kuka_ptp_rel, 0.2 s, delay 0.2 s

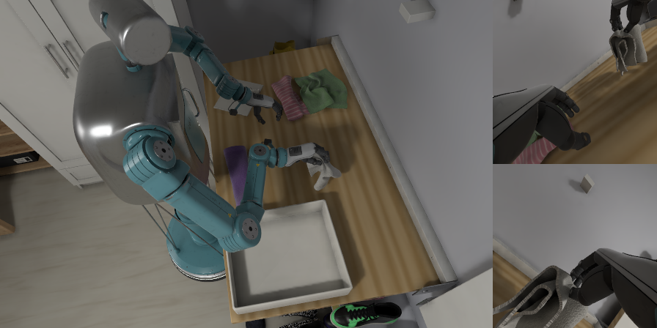R joints 39 31 -77 106 -39 -79 93, 520 -132 947, 66 -10 -74, 74 -11 67, 5, tips 9 38 123, 22 57 124, 4 60 125. L joints 31 47 -71 124 -6 -64 80, 403 134 892, 20 -15 -97, -97 8 -21, 44, tips 15 -17 124, 21 -76 125, 4 -77 125. Torso joints 388. Base. Camera 252 -715 1915, 2 55 -84, 98 -19 -11

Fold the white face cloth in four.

R: GRIP(0.0)
L: GRIP(44.6)
